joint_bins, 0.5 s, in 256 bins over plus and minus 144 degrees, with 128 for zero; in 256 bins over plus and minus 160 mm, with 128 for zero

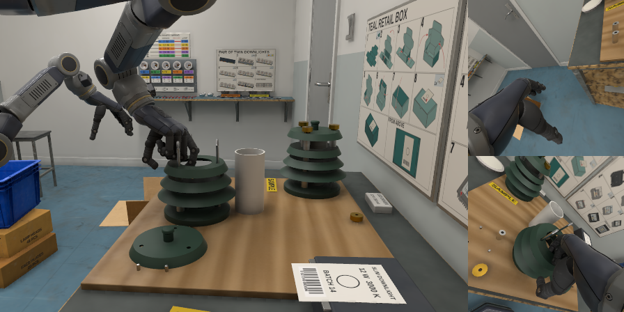R joints 20 93 -119 108 64 -95 142, 410 -157 110, -7 -8 -99, 63 -78 1, 38, tips 15 10 114, 15 84 115, 6 43 75, -10 41 66, -22 40 59. L joints 17 9 1 118 11 -91 -15, 435 274 118, 0 0 -100, -100 0 0, 96, tips 15 12 123, 21 -106 124, 4 -106 125, -13 -107 122, -28 -104 102. Torso joints 589. Base. Camera 67 -813 321, 60 76 -25, 79 -62 0

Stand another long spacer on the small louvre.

130 133 134 131 133 125 125 101 128 128 128 128 128 128 128 128 128 128 128 128 128 128 128 128 128 128 128 128 128 128 255 128 128 128 128 128 128 128 128 128 128 128 128 128 128 128 127 128 128 128
